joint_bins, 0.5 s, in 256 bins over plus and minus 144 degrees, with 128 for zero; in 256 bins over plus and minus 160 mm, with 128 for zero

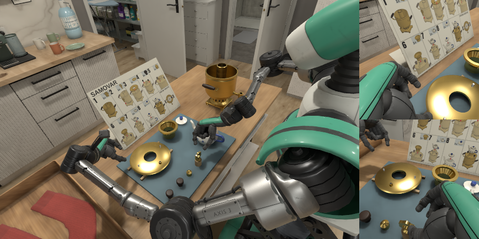R joints 77 37 -96 133 22 -70 121, 373 67 110, 3 54 -84, 100 -5 1, 15, tips 15 25 124, 16 68 125, 6 43 74, -10 40 66, -22 38 60. L joints 54 38 -23 59 86 -80 -18, 599 277 119, -25 -49 -83, -89 45 0, 32, tips 15 -15 124, 15 -79 125, 6 -44 74, -10 -40 66, -21 -39 60. Torso joints 265. Base. Camera 95 520 699, 48 -59 -65, -80 -59 -6

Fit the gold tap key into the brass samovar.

127 127 127 127 126 128 129 23 127 134 128 128 125 128 128 129 128 128 129 129 129 129 126 128 128 128 128 128 128 128 84 128 128 128 128 128 128 128 128 128 128 128 128 128 128 128 128 128 128 128
